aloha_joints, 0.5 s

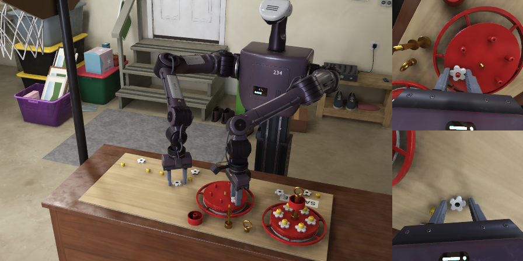R joints 102 35 -122 83 -66 13 101, 549 -234 21, 0 0 -100, 60 -80 0, 48. L joints 103 -3 -126 53 -66 32 99, 604 28 60, 0 0 -100, -77 -64 0, 34. Torso joints 827. Base. Camera 1754 374 954, -81 -36 -46, -41 91 1
[1.793, -0.053, -2.207, 0.933, -1.157, 0.554, 1.725, 0.31, 1.786, 0.620, -2.127, 1.451, -1.157, 0.219, 1.763, 0.44, 0.827, 0.000, 0.000, 0.000]

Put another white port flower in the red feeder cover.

[1.796, -0.042, -2.204, 0.944, -1.157, 0.549, 1.724, 0.23, 1.786, 0.620, -2.126, 1.452, -1.157, 0.220, 1.763, 0.44, 0.827, 0.000, 0.000, 0.000]
